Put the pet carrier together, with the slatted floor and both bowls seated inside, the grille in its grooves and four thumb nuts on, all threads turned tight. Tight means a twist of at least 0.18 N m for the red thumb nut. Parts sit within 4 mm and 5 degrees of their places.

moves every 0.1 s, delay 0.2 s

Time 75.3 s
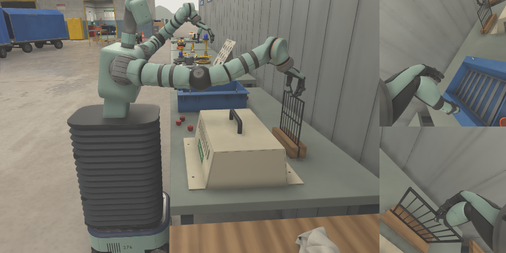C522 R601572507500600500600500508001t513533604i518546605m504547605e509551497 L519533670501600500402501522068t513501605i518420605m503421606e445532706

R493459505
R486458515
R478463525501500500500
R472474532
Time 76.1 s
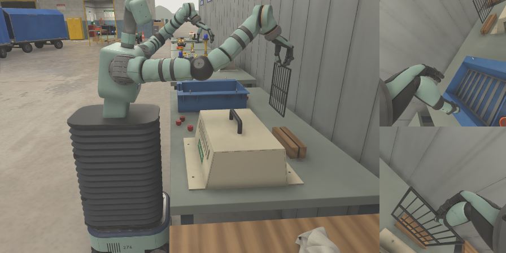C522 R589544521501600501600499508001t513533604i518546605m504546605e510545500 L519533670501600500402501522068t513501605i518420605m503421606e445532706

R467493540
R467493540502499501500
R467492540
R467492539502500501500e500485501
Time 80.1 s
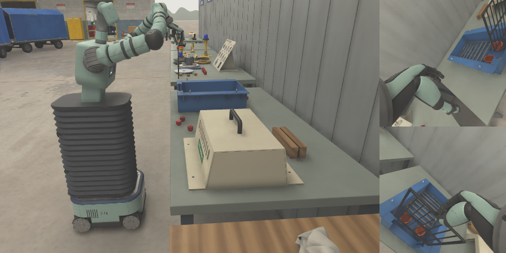C522 R480534657499600508600500508001t513533604i517546605m504546605e456525583 L465533740501600500402501521068t513501605i518420605m503421606e392532774

R499498499
hold
hold
hold
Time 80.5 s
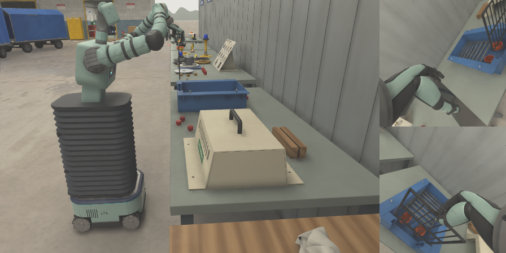C522 R481535655499600508600500508001t513533604i517546605m504546605e456524584 L466533738501600500402501521068t513501605i518420605m503421606e391532775

hold
hold
R500505493500500498500
R500512490499499497500
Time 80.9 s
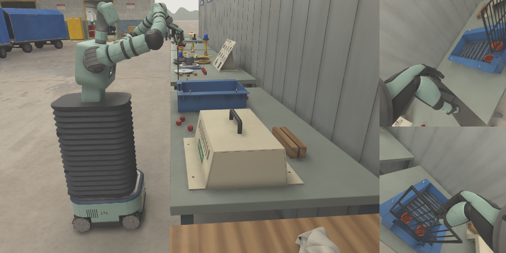C522 R480534657499600508600500508001t513533604i517546605m504546605e456524584 L465533739501600500402501521068t513501605i518420605m503421606e391532775

R500517490499499497500
R501519491500499498500
R501518494e504523496
R499514497
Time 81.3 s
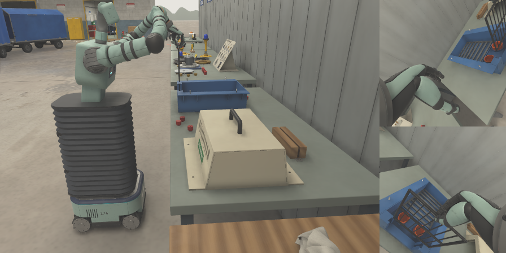C522 R481538654502600507600497509001t513533604i517546605m504546605e457529580 L465533739501600500402501521068t513501605i518420605m503421606e391532775

R498507498
hold
hold
hold
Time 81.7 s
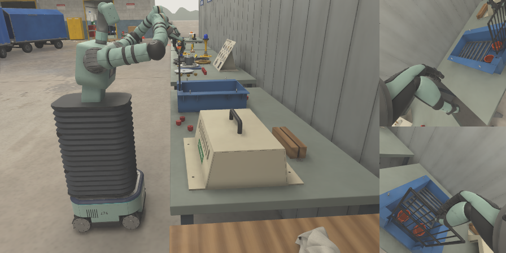C522 R482547652503600507599496510001t513533604i517546605m504546605e458535578 L465533739501600500402501521068t513501605i518420605m503421606e391532775

R499498499
R499498499500500499500
R499500499
R498503500501500500500
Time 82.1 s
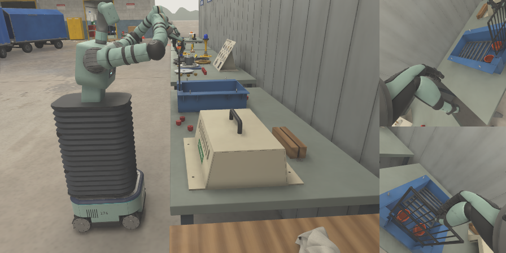C522 R482547652503600507599496510001t513533604i517546605m504546605e458535578 L465533739501600500402501521068t513501605i518420605m503421606e391532775

R498505500
R499505500
R499505499
R498504498
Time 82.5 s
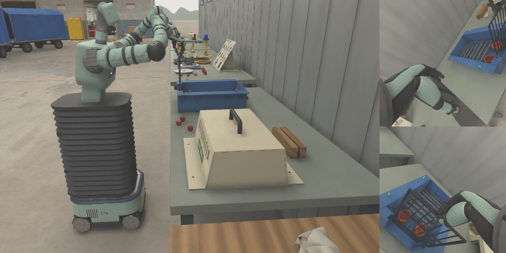C522 R482548652504600508599496510001t513533604i517546605m504546605e458537578 L465533739501600500402501521068t513501605i518420605m503421606e391532775

R499502496
R499501495
R499500495
hold
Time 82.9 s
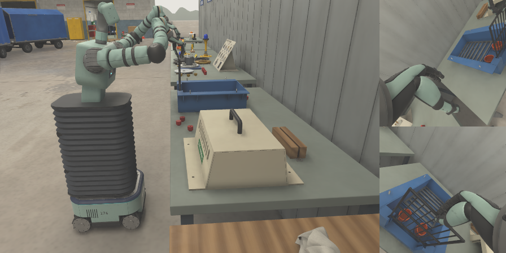C522 R482551652504600508599496510001t513533604i517546605m504546605e458539578 L465533739501600500402501521068t513501605i518420605m503421606e391532775

hold
R498498499i500490496
hold
R498499500
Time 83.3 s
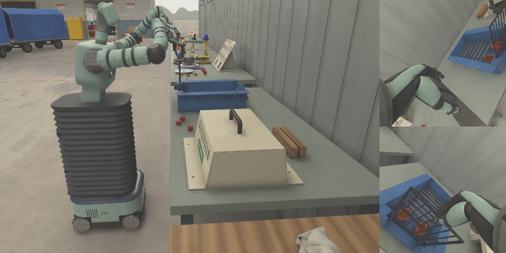C522 R482552651504600508599496510001t513533604i517546605m504546605e458540577 L465533739501600500402501521068t513501605i518420605m503421606e391532775

R498500501499500500500
R498502502498500500500
R498502502498500500500
R498502502498500499500
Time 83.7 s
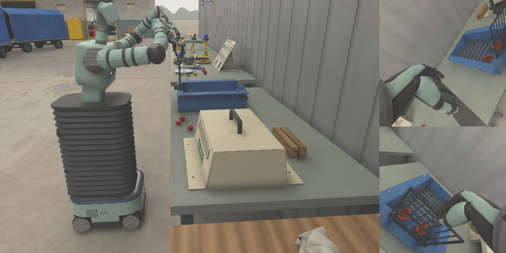C522 R482553651504600507599496510001t513533604i517546605m504546605e458539577 L465533739501600500402501521068t513501605i518420605m503421606e391532775

R498503503497500499500
R498504503497500500500
R498505504498500500500
R498504503
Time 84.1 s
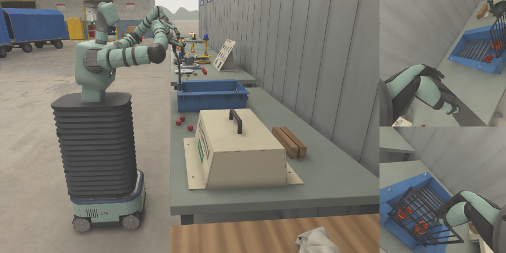C522 R482555653504600503599495510001t513533604i517546605m504546605e458539579 L465533739501600500402501521068t513501605i518420605m503421606e391532775

hold
hold
hold
hold
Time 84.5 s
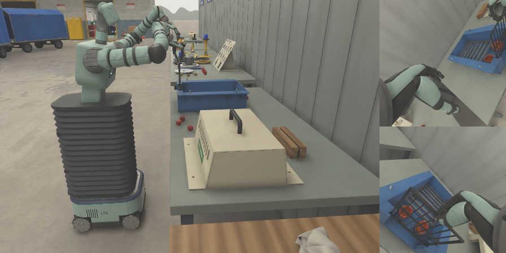C522 R481557654504600501599496510001t513533604i517546605m504547605e458539581 L465533739501600500402501521068t513501605i518420605m503421606e391532775

hold
R500497499
hold
R499498498
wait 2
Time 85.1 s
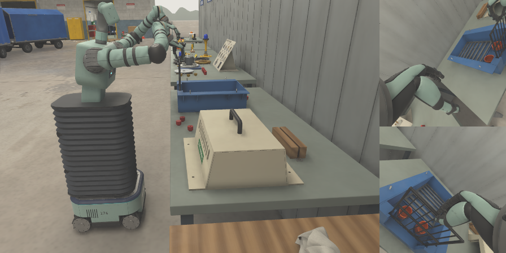C522 R482557654504600501599496510001t513533604i517546605m504546605e458540581 L465533739501600500402501521068t513501605i518420605m503421606e391532775

R498507499499500500500e501512503
R498517500
R498522500499501499500
R498522500
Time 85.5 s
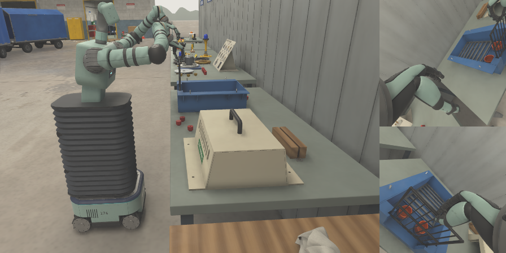C522 R482558654504600501599496510001t513533604i517546605m504547605e459541581 L465533739501600500402501521068t513501605i518420605m503421606e391532775

R498519500
R498516500 L498498499
R498512499
R498509499e499514501
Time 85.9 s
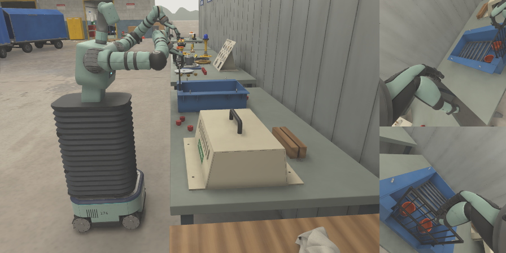C522 R481568655505600500599495509001t513533604i517546605m504547605e459548581 L465533739501600500402501521068t513501605i518420605m503421606e391532775

R499504499t502515494m500494497
hold
hold
hold
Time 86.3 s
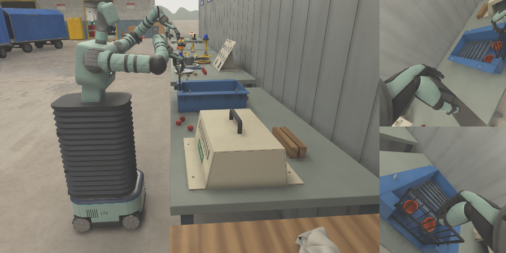C522 R481574655505600500599495509001t513533604i517546605m504546605e458553581 L465533739501600500402501521068t513501605i518420605m503421606e391532775

R499499498t501508497i500495498m500497498
Rt499500500i500499500m500500501
Rt500499500i500501500m500501500
Rt500499500i500502500m500502500
Rt500498500i500502500m500502500
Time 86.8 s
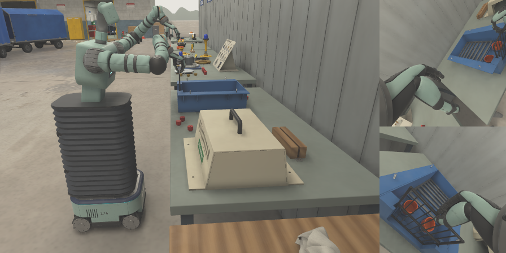C522 R481574655505600500599495509003t513531605i517547605m503547606e458553581 L465533739501600500402501521068t513501605i518420605m503421606e391532775

Rt500498500i500503500m500503500
Rt500494500i500506500m500506500
hold
hold
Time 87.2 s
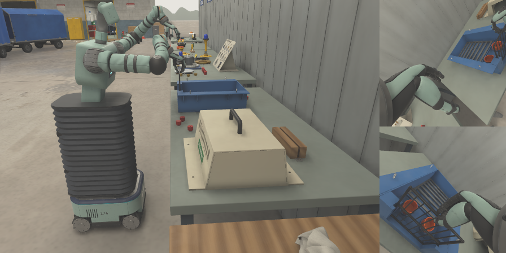C522 R481574655505600500599495509008t513529605i517550605m503550606e458553581 L465533739501600500402501521068t513501605i518420605m503421606e391532775

hold
hold
hold
hold
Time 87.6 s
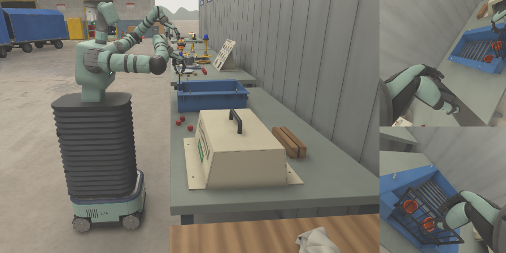C522 R481574655505600500599495509017t513525605i517554605m503554606e458553581 L465533739501600500402501521068t513501605i518420605m503421606e391532775

hold
R499488499 L506504507t499495500i500506500m500505499
R499477499 L514511515500501501500t499489500i500512500m500510499
R499468499 L520517522501502502500t500489500i500512500m500512500
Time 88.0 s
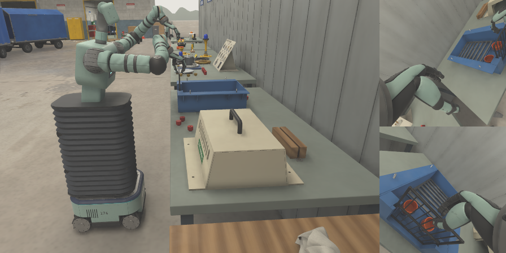C522 R481573655505600500599495509017t513524605i517554605m503554606e458553581 L466534740501600500402501521067t513501605i518420605m503421606e391532775

R498461496e500473500 L525520527501502502500t500498500i500501500m500501500
R497458485500499500500e498475491 L527521529501502502500t500493500i500504500m500502500
R497459473500497500500 L527522529501502502500t500497500i500502500m500503500
R497468462500496501500 L527521529502502502500
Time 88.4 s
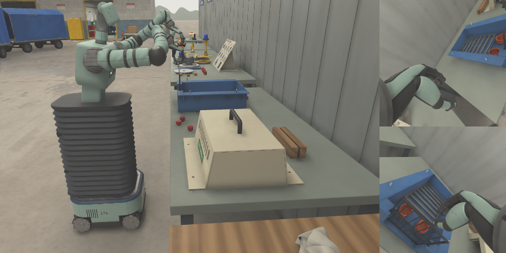C522 R481561654505600500599495509017t513524605i517554605m503554606e459542581 L474541749498600500403498524048t513491605i518431605m503431605e395538775

R496477454500496501500e490496462 L527521529502502502500t500496500i500504500
R495484449500496501500e488505459 L528521529502502501500t500500499i500501500
R495488449499496501500e486509459 L528521529502502501500t500501500
R496490449499496501500e484510462 L527522529502502502500
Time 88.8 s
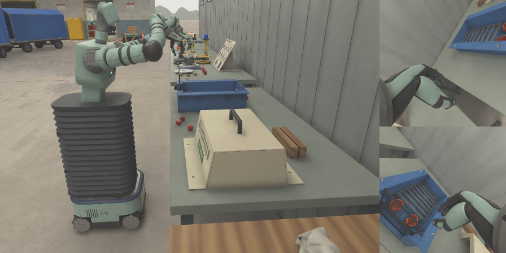C522 R481547639505600500599495514017t513524605i517554605m503554606e456535567 L486551763494600500404494527041t513488605i518434605m503433605e405545771

R497490448499495501500e481511462 L525519527t500501500i500499500
R496490448500495502500e479512464 L520515521502501501500
R495489448500496502500e478512467 L513509514502501501500
R495490448499496501500e477511470 L506503506
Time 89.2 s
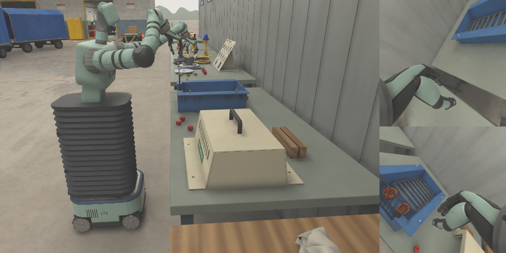C522 R480543617504600500598496521017t513524605i517554605m503554606e449539549 L498561777491600501405491530042t513488605i518434605m503434605e418547764

R495490448499496501500e477512473
R496490448499496501500e477509477
R496490448499495501500e475507477
R496491450499495501500e474502479
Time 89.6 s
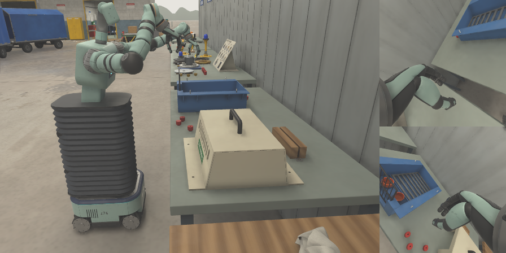C522 R479537591502600501596498529017t513524605i517554605m503554606e438544534 L502564781490599503405490531042t513488604i518434605m503434605e424544759

R497491453499496501500e477501483
R497492462499497501500e487502491
R498495472499498501500
R499497485
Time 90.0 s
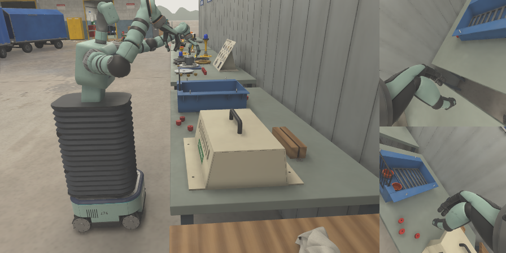C522 R478534572501600500594499535017t513524605i517554605m503554606e427545524 L502564781490599503405490530042t513488604i518434605m503434605e424544759

hold
hold
hold
hold
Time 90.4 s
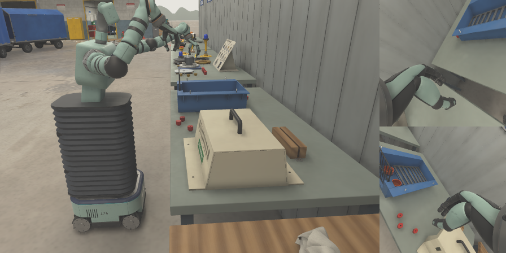C522 R478533565500600500593500537017t513524605i517554605m503554606e424545522 L502564781490599503405490530042t513488604i518434605m503434605e424544759

hold
R499500500
hold
hold
R499498500
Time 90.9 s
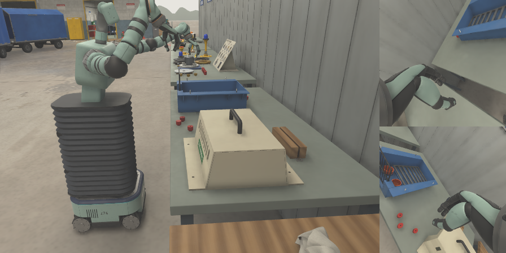C522 R478533565500600499593500537017t513524605i517554605m503554606e424545522 L502564781490599503405490530042t513488604i518434605m503434605e424544759

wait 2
B503501493
B509502480
B515504467
B521505455
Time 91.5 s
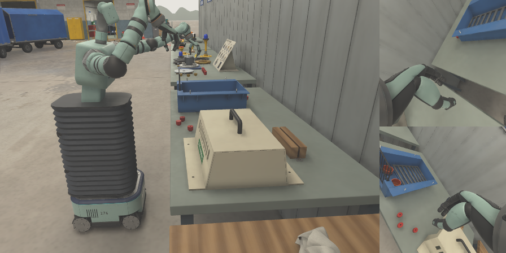C522 R477533563501600499594500535017t513524605i517554605m503554606e424545522 L504564779491600503406490532042t513488604i518434605m503434605e425544759

B526506444
B529506436
B531507431
B532507429
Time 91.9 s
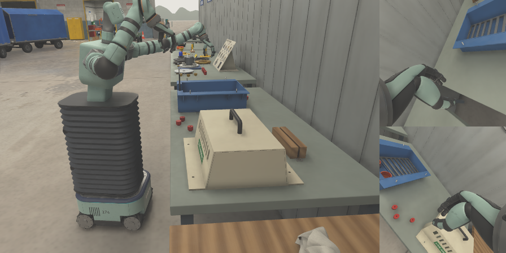C522 R475533549500600499598500521017t513524605i517554605m503554606e416545517 L534565758491599504412490546042t513488604i518434605m503434605e449544751

B532507428
B531506431
B529506437
B525506446
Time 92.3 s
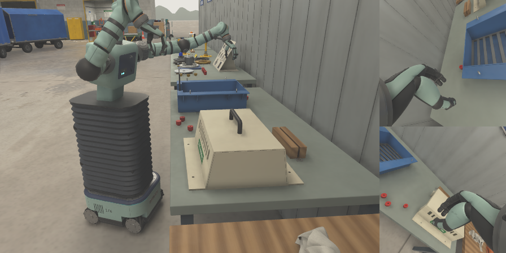C522 R467533531500600499600500501017t513524605i517554605m503554606e401545510 L565564725492599506422490562042t513488604i518434605m503434605e484544732

B520505456
B514503468
B508502481
hold
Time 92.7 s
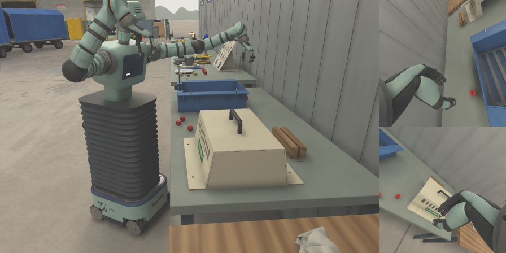C522 R457533515500600499599500483017t513524605i517554605m503554606e389545507 L589565688493599508435490575042t513488604i518434605m503434605e508544712

hold
hold
hold
hold
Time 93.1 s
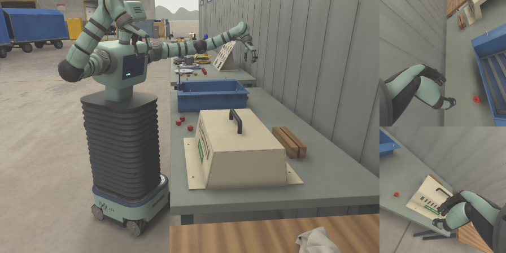C522 R454533514500600499598500481017t513524605i517554605m503554606e386545507 L590564684493599508436490576042t513488604i518434605m503434605e513544707

hold
hold
hold
L497511501
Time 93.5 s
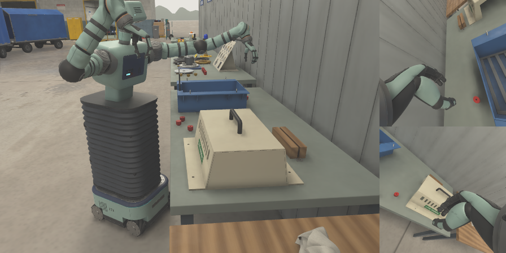C522 R455533514500600499598500481017t513524605i517554605m503554606e387545507 L590564683493599508436490576042t513488604i518434605m503434605e513544707

L497526501
L498537501
L498544502
L497548502
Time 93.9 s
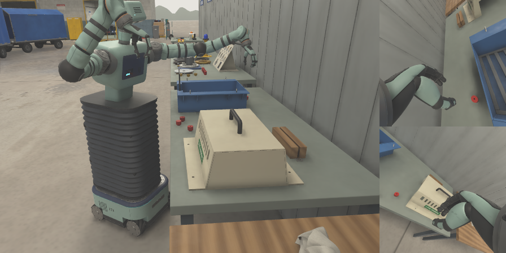C522 R455533514500600499598500481017t513524605i517554605m503554606e386545507 L590572684493599508436490576042t513488604i518434605m503434605e512548709

L496548501
L496547501
L497547501
L497542501
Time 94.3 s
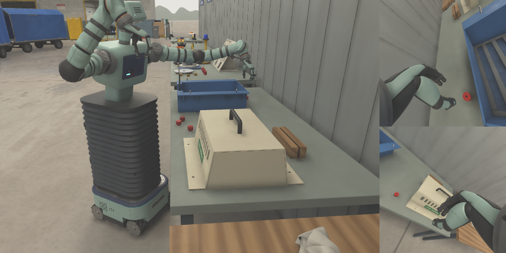C522 R455533514500600499598500481017t513524605i517554605m503554606e386545507 L589594684493599508436490576042t513488604i518434605m503434605e509561714

L497536501
L498528501
L498522501
L499511500
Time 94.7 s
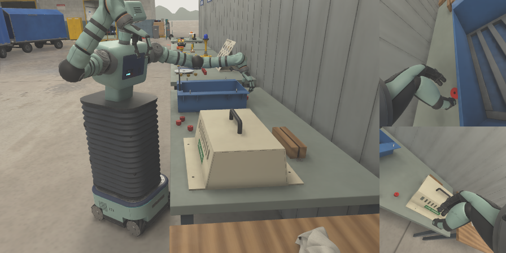C522 R455533514500600499598500481017t513524605i517554605m503554606e386545507 L589611684493599507436490576042t513488604i518434605m503434605e507570714

hold
hold
hold
hold
hold
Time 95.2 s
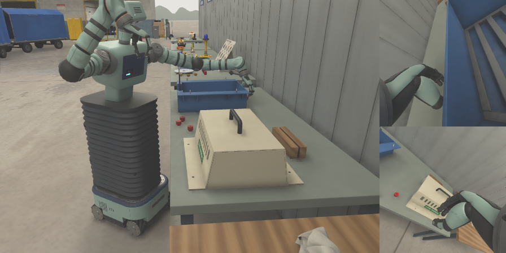C522 R455533514500600499598500481017t513524605i517554605m503554606e386545507 L589617684493599508436490576042t513488604i518434605m503434605e507572712

hold
L499497500
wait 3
L498505500
L498512500
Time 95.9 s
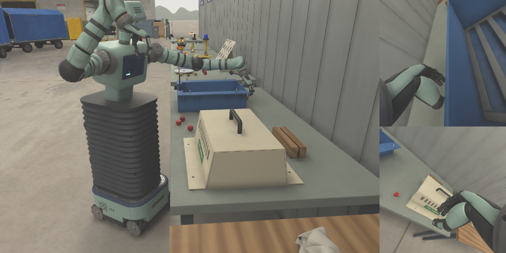C522 R455533514500600499598500481017t513524605i517554605m503554606e386545507 L589617684493599508436490576042t513488604i518434605m503434605e507572712

L499514501
L499513501
L498507500
L498501500
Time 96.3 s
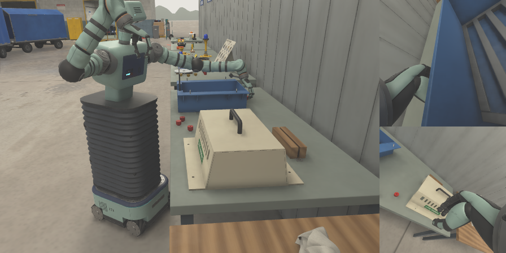C522 R455533514500600499598500481017t513524605i517554605m503554606e386545507 L589622684493599508436490576042t513488604i518434605m503434605e507574711

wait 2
Lt500497500i500503500m500503500
Lt500495500i500505500m500505500
Lt500495500i500505500m500505500
Lt500496500i500505500m500505500
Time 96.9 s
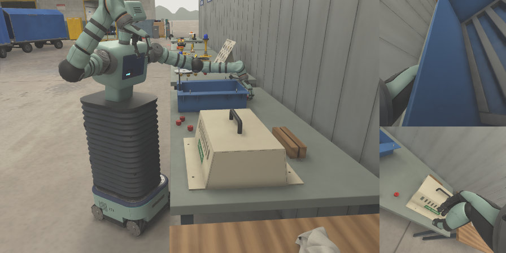C522 R455533514500600499598500481017t513524605i517554605m503554606e386545507 L589624684493599508436490576041t513488604i518434605m503434605e507575710

Lt500496500i500505500m500505500
Lt500496500i500505500m500505500
Lt500496500i500505500m500505500
Lt500496500i500505500m500505500
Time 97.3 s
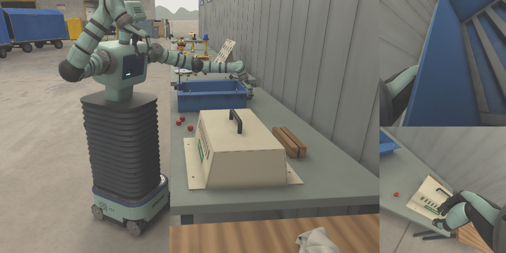C522 R455533514500600499598500481017t513524605i517554605m503554606e386545507 L589624684493599508436490576029t513483604i518441605m503441605e507575710

Lt500501500m500501500
Lt500495499i500503499m500501499
Lt501489497i499505498m500502498
Lt501484496i499507497m500504498
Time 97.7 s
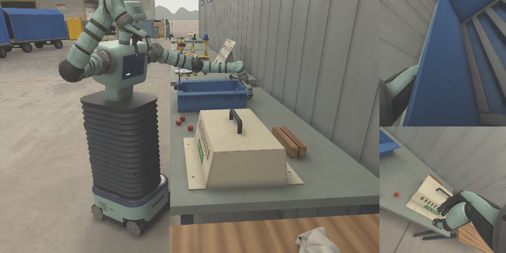C522 R455533514500600499598500481017t513524605i517554605m503554606e386545507 L589624684493599508436490576024t513481605i518445606m503445606e507575710

Lt501486497
Li500509498m500505499
hold
hold
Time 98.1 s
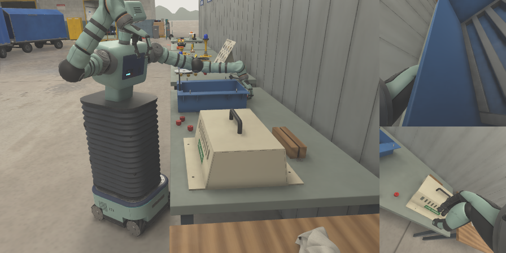C522 R455533514500600499598500481017t513524605i517554605m503554606e386545507 L589624684493599508436490576021t513479604i517445605m503445605e507575710

hold
R497510495500502498500 L498488500
R496523489501505497500 L498476500t501489498i499507498
R495533484501507495500e498542502 L498469500t501491498i499505498m501504499
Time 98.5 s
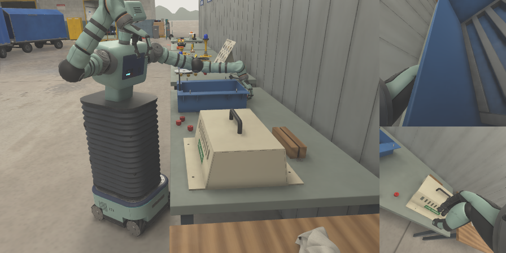C522 R455533514500600499598500481017t513524605i517554605m503554606e386545507 L589624684493599508436490576021t513479604i518446605m503445605e507575710

R494539481501509494500e500553506 L497464499500500499500
R493542479501510494500e501557511 L494457497499500499500
R493542479501510494500e503557517 L492450497498500499500
R493542481500509494500e507556521 L491448497498500499500t500489497i500507498m500504498
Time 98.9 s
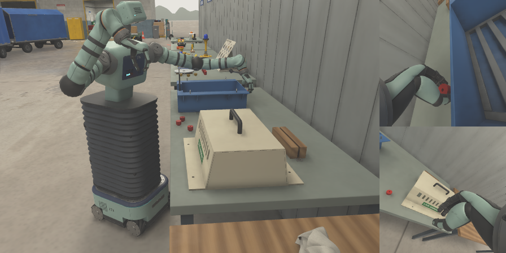C522 R454547507507600501596493471017t513524605i517554605m503554606e384563508 L588612684494600508436490576021t513479604i517445605m504445606e507571714

R494540482500509495500e510552524 L491447496498501499500t501488497i500508498m500505498
R496532486500508496500e511540523 L492448496t501487497
R497522490499505498500e510527518 L492448496499500499500
R498511495499502499500 L491448495498500499500
